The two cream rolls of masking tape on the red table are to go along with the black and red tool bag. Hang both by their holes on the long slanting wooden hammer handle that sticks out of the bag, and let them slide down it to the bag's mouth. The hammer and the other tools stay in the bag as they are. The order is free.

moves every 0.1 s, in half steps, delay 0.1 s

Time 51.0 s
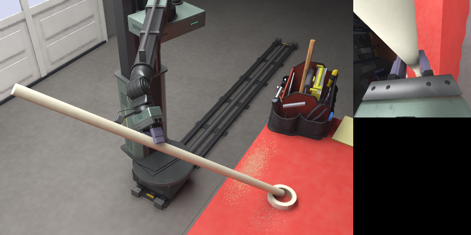C539 R479706479530563428435568533032e466675539

R476504504501494510500
R476504504501494510500
R478504505501494510500
R479502503499494509500
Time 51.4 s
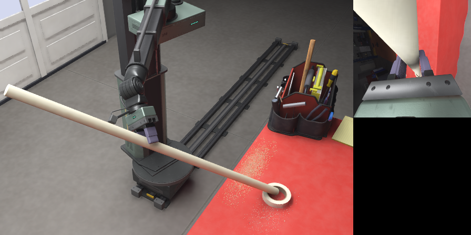C539 R474706480531563429433568531032e461675540

R485502502
R489502503
hold
R497504501
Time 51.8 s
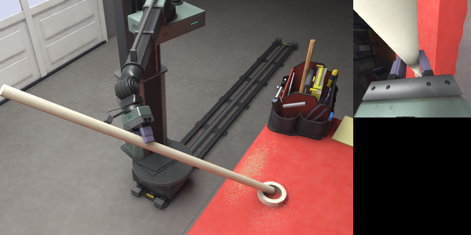C539 R472706480532563429433568530032e459675540

hold
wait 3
R500502500
R501502494501498506500
R503502488
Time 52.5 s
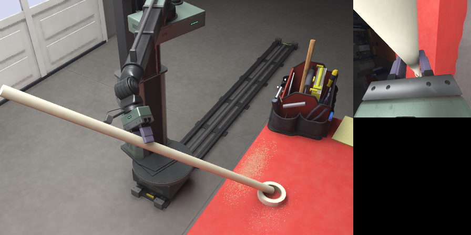C539 R472706480532564430433568531032e459675539

R504502482501500503500
R502500478501502498500
R497500479501502494500
R483498494504504490500
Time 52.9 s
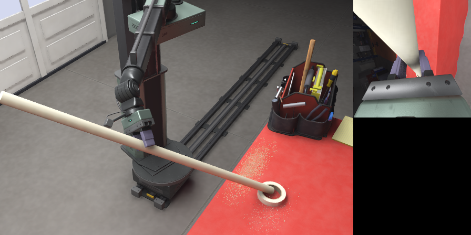C539 R472706475532564430435568532031e459675534

R480494509504508486500
R513492513502508485500
R552496507502506489500
R574500501501504494500
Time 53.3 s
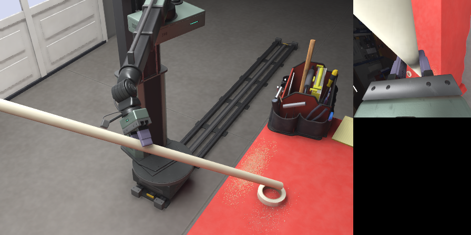C539 R475705476533562429443573537031e461675536

R578500504503502495500
R581498506501500494500
R587500507502502497500
R590500507502502497500
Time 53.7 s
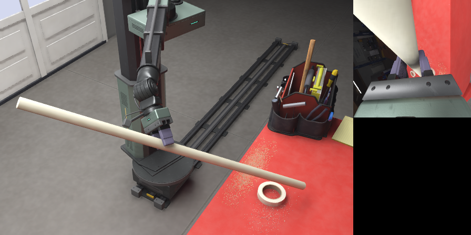C539 R493705477532562428445574540031e478675537

R594500509502502497500
R592500510502502497500
R591500509501502498500
R592500510
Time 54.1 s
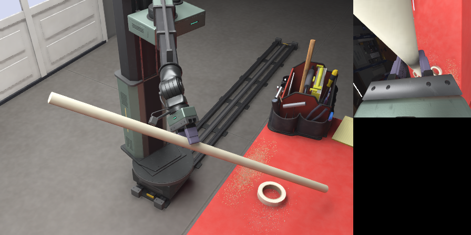C539 R513705478529562427447574542031e497675539

R592500510502502497500
R594500509502502497500
R594500509502502497500
R594502509501502498500
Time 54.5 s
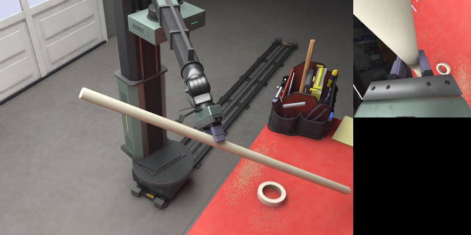C539 R534705480527562426448574544031e516675540

R589500508501502498500
R582500508
R573500508502500497500
R560500506
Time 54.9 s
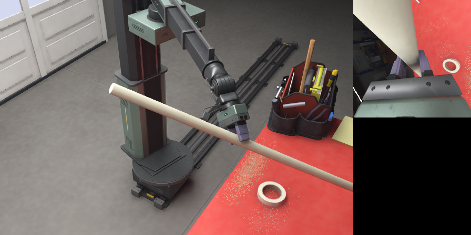C539 R552706481524562426449573545031e533675542

R546498505501500498500
R530498505501500498500
R517498503
hold
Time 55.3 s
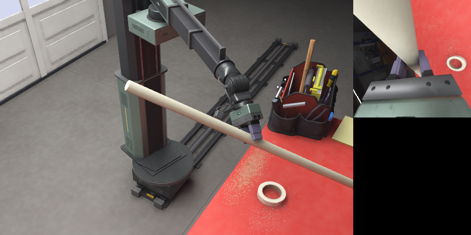C539 R560706482523563426449573545031e540675542

R502498501499502497500
hold
hold
hold
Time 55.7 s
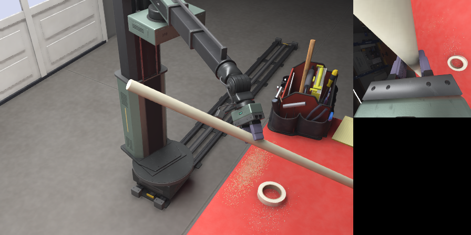C539 R560706482523563426449573546031e541675542

hold
hold
hold
R497498498
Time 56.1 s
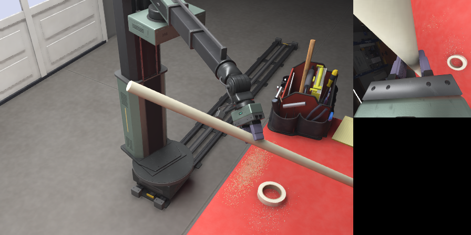C539 R560706482523563426449573546031e541675542

hold
hold
hold
R501496506498504499500
